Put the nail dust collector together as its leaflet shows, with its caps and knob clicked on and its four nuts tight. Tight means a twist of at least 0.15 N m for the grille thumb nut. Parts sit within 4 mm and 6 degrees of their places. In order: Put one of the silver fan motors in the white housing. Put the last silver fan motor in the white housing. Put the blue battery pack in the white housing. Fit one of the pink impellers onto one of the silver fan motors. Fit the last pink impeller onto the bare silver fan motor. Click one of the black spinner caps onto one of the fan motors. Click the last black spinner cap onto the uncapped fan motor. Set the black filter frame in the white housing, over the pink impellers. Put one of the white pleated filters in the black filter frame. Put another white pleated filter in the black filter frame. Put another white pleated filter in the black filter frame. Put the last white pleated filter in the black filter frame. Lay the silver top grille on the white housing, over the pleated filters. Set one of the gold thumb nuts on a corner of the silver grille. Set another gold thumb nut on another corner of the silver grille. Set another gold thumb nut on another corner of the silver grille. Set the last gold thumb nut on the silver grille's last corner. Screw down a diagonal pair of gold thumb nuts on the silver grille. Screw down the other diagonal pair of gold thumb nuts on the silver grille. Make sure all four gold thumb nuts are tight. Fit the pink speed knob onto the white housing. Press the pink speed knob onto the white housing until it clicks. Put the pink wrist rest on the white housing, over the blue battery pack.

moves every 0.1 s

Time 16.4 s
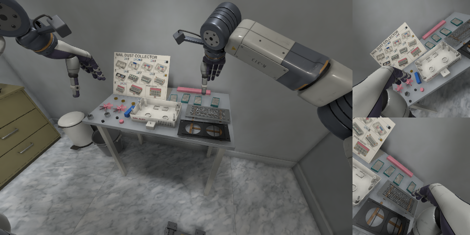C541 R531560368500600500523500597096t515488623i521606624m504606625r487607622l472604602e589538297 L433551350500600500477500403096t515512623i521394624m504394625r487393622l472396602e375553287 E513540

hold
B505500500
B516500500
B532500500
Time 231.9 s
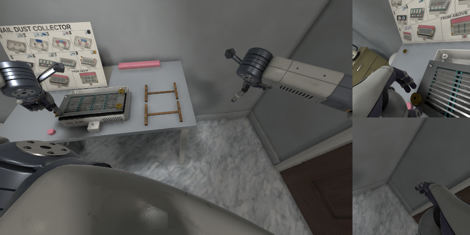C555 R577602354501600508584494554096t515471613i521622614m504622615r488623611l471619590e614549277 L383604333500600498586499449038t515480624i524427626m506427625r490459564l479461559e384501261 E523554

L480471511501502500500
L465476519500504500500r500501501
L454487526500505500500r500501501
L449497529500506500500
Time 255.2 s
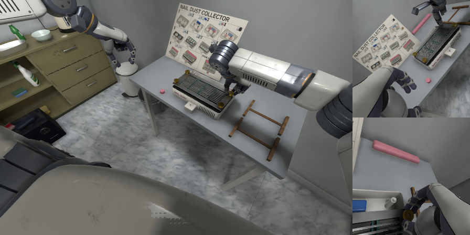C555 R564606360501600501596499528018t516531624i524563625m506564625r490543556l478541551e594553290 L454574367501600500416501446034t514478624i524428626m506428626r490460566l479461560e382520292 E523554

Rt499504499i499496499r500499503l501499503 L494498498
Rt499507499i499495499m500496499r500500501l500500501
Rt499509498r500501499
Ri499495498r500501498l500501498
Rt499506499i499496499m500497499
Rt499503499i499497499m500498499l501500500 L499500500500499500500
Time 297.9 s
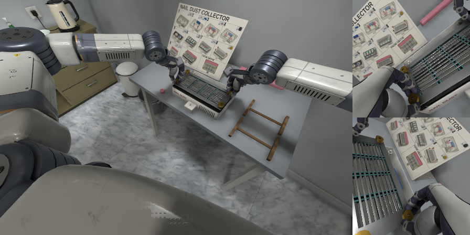C555 R564607360500600500499500600016t518530624i524562625m506560625r490543556l478542551e618546272 L503607381501600500436500423016t515470624i524439625m506438625r490457556l478458551e411546331 E523554

R499501500500490500500t500502500i500499500m500499500 L498499501500490500500t499497499i500501499m500502499
R499500500500480501500t500499500i500502500m500501500 L498498501500480500500t500501500i500499500m500499500
R499500500500471501500t500497500i500503500m500503500 L499499501500470500500t500504500i500497500m500497500
R499501500500466500500t500495500i500505500m500507500 L499500500500466501500t500505500i500493500m500495500e518496509
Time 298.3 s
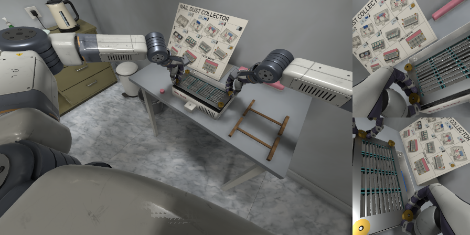C555 R564607360500600500476500597020t518528624i524564625m506562625r490543556l478542551e620548270 L503606382501600500455500411020t516472624i524438625m506436625r490457556l478458551e413546332 E523554

R500501500500467500500t498492500i500507500m500511500r500500503l500499501 L500501499500467501500t500507500i500490500m500492500r500503503l501502503
R501501500500474500500t497504500i500497500m501502500r500497510l501497509 L501501500500474501500t499497501i500497501m500504501r500502510l501503509
R501501500500485500500t497505500i500497500m501501500 L501501500500485500500t500493501i500498501m500504501
R500501500500494500500i500499500m501500500 Lt500496500i499501500m500501500l500500505
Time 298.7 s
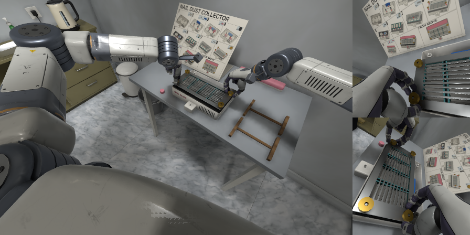C555 R564607360500600500445500584027t516526624i524567625m506568625r490541562l479539556e620551270 L503606381500600500488500401028t515474624i524430625m506433626r490460562l479461557e420545335 E523554

Rt501514496i499493498m500493498r500500501l500500501 Lt501484496i499510498m500507497r499500500l500499499
Rt503527490i498487496m499486495r500500497l500500498 Lt501487496i499509498m500506497r500500497
Rt504534485i498482494m499483493l501500497 Lt501488497r500500497l500500497
R498501500m499488495r500500497l501501497 L500500501t502488496i499505499m500506498r500500497l500500498
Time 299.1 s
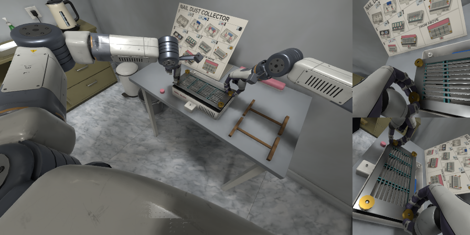C555 R565607360500600500443500582016t515532623i523564625m506561623r490540563l479539557e620552270 L503607381500600500490500400018t515469624i523436625m506436625r490459563l479461557e420545335 E523554

Ri498482494r500500497l501501497 Lt502486496i499506499r500499498l500499498
R498501500500502500500 L500500501500502500500t502485496m500507498r500499498
R498501500500510500500r500500497l500500498 L500500501500510500500t502483495i499507498l500499499
R498500501500520500500r500501497l500500498e500487500 L500500501500520500500t502482494i499508498m500508497
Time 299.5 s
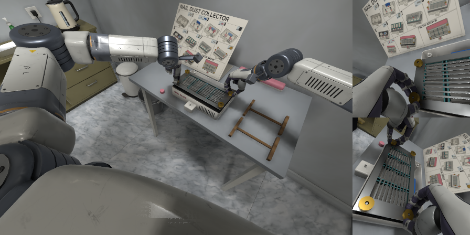C555 R564607360500600500447499585015t514533623i523564625m505561623r490540560l479540554e620551270 L503607381500600500485500401017t515469624i523436625m506437625r490459561l478460555e419545335 E523554

R498500501500529500500 L500500501500529500500t502480493i499509497r500500499l501500499
R499500501500534500500t507532485i498484494r500501498l500501498 L500500501500534500500m500509497
R499501501500532500500 L500500501500532500500t499479492i499510497r500499498l500500498
R500501501500527499500t511531486i498486495m500487495r500501498 L501500500500526499500t497478492i499511497m500508497e489498494
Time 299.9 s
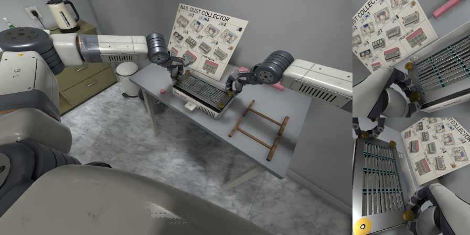C555 R564607360499600500480500598014t509533623i523562624m506562624r490541558l478540552e620547271 L503607382500600500451500413015t520468624i523436625m506439624r490459560l479459554e413546332 E523554

R500500501500516499500 L502500500500515499500t495477491m500508496
Rt515530487i498488496r500501499l500501499 Li498512496
R501500501500502500500t516529487r500501499 L502500500500502500500t494476490m500508496
Rt517528488i498489496m499487494 Lt494474489i498512496r500500499
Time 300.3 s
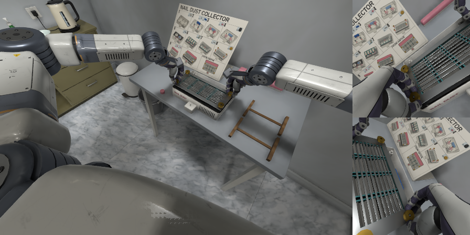C555 R564607360500600500499500600014t507533622i524561624m506563624r490542556l478541551e618546272 L503607382501600500436500423014t520467624i523437625m505440624r490458558l478459553e411546331 E523554

Li498513496m501509496
Rt515526490i498489496m499488495 Lt497474489m501509496l500499499
R500500501500498500500t508513496i499495498m500494498 L501499500500497500500t497487496i499506498m500505498
R501498501500495500500t499500500i499500500m500501500 L501497500500494500500t500501500i500499500m499500500r500500501l500500501
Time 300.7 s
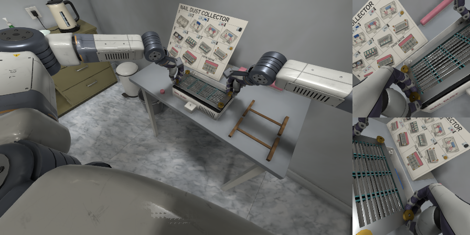C555 R564607360500600500499500600014t509533623i524561624m506563624r490543556l478542551e618547272 L503607382501600500436500423014t520467624i523437625m505440624r490458558l478459552e411546331 E523554

R501494501500486500500t499498500i500502500m500503500 L501493500500485501500t500502500i500498500m499498500l500501501
R501489501500476500500t499497499i500504500m500505500 L501488500500474501500t500504500i500496500m500496500
R499486497500466500500t502491500i500509500m500508501r500498502l500499502 L503486503500463500500t498508500i500492500m501491500r500500502l500500501
R495487492500459500500t505491501i500507501m500505501r500499504l500499503 L507488508500455500500t497508500i500495500r500502503l501502503e534490515
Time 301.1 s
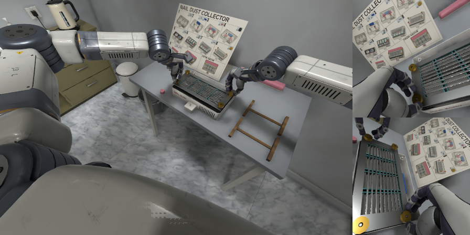C555 R564605360500600500475500597021t508530623i524565624m506567624r490543556l478542551e620547270 L503604382500600500457500410021t520471624i523433625m504436624r490458559l478460553e415545333 E523554

R488491485500454500500t505494502m500503501r500497505l501498506 L513492516500451500500t497505500i500497500r500502504l501501503e552491520
R482496478500452501500t504498501r500499506l500500504 L520496524500448501500t497502500r500502504e566493521
R477500472499451501500i500501500l500500502 L524499529500447501500m501499500l500500502e578499519
R475500470500450500500t502500500r500501503l500500502 L526500530500446501500r500500502l501501502e584503513
